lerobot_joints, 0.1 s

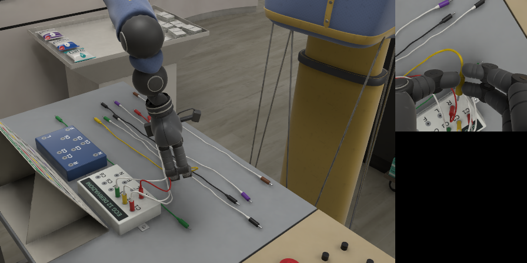R joints 83 24 -103 92 -68 8 112, 722 -3 145, -20 20 -96, 71 71 0, 1, tips 0 -13 159, 15 10 160, -15 12 160. Torso joints 927. Base. Camera 1382 607 836, -64 -55 -54, -67 75 3
{"j1.pos": 83.3, "j2.pos": 24.4, "j3.pos": -103.0, "j4.pos": 91.7, "j5.pos": -68.5, "j6.pos": 8.4, "j7.pos": 112.3, "grip.pos": 1, "thumb_x.pos": 0.0, "thumb_y.pos": -12.7, "thumb_z.pos": 158.7, "index_x.pos": 15.2, "index_y.pos": 10.0, "index_z.pos": 160.1, "middle_x.pos": -15.2, "middle_y.pos": 11.7, "middle_z.pos": 159.9, "t1.pos": 927.2, "forward.pos": 0.0, "left.pos": 0.0, "turn_left.pos": 0.0}

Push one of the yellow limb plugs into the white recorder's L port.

{"j1.pos": 78.9, "j2.pos": 31.1, "j3.pos": -96.4, "j4.pos": 93.1, "j5.pos": -65.4, "j6.pos": 8.7, "j7.pos": 124.4, "grip.pos": 0, "thumb_x.pos": 0.0, "thumb_y.pos": 3.3, "thumb_z.pos": 148.7, "index_x.pos": 15.2, "index_y.pos": -3.0, "index_z.pos": 153.1, "middle_x.pos": -15.2, "middle_y.pos": -2.3, "middle_z.pos": 152.9, "t1.pos": 926.6, "forward.pos": 0.0, "left.pos": 0.1, "turn_left.pos": 0.0}
